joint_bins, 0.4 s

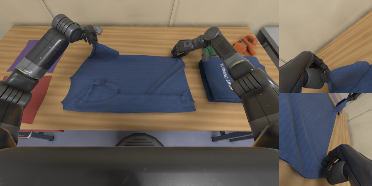R joints 60 31 -52 47 96 -62 -92, 631 -242 815, 31 2 -95, 12 99 6, 1, tips 16 43 122, 20 58 124, 4 58 124, -12 56 122, -28 58 110. L joints 53 40 -46 93 32 -68 39, 612 243 932, 18 0 -98, -98 0 -18, 0, tips 16 -50 120, 21 -57 126, 4 -49 123, -12 -48 122, -28 -51 109. Torso joints 302. Base. Head 0 60. Camera 74 0 1374, 47 0 -88, 0 -100 0

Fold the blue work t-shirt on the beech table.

129 129 128 131 127 127 131 0 128 128 128 128 128 128 128 128 128 128 127 128 128 127 128 128 128 128 128 128 128 128 0 128 128 128 128 128 128 128 128 128 128 128 128 128 128 128 128 128 128 128 128 128
